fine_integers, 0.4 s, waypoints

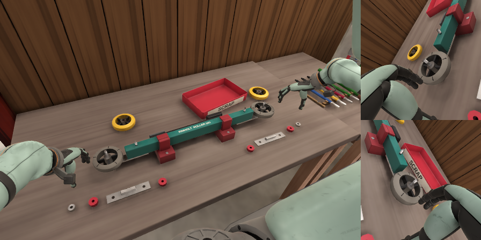R 472 -404 113, 0 0 -100, 87 49 0, 67, tips 13 -1 105, 18 79 106, 3 79 105. L 476 403 113, 0 0 -100, -86 50 0, 68, tips 12 1 105, 18 -79 105, 4 -80 105. Base. Camera 39 285 636, 67 -31 -67, -41 -91 1
47183,-40369,11334,-15885,-27071,-7,6741,1303,-87,10468,1823,7905,10574,322,7924,10519,47552,40313,11273,15653,-27230,-82,6801,1239,117,10458,1777,-7934,10515,378,-7953,10490,0,0,0

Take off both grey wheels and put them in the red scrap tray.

51464,-33763,12504,-12117,-28907,-57,6748,1311,-81,10471,1819,7929,10570,327,7949,10519,51778,33720,12369,11872,-29109,8,6822,1228,141,10453,1770,-8021,10527,383,-7978,10490,-10,17,2
